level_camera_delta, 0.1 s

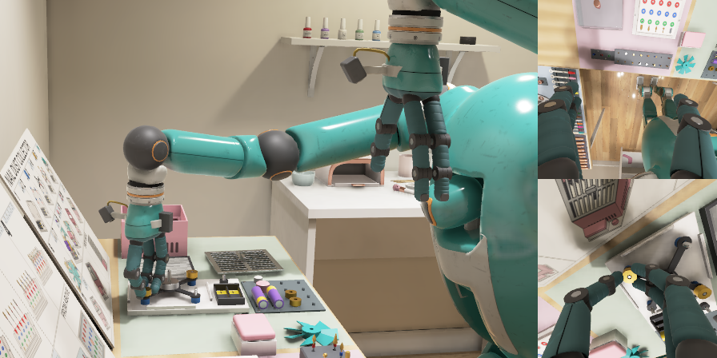R -187 439 1165, 0 100 1, 29 -1 96, 10, tips 0 -13 144, 12 13 146, -12 14 146. L 161 163 834, 0 100 0, -25 0 97, 126, tips 0 75 145, 12 -74 147, -12 -74 147. Base. Camera 481, 1 21 98, 100 -4 0

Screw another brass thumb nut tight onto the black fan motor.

R500498501500500500490t500508497i500494498m500494498 L500500500 B500500500
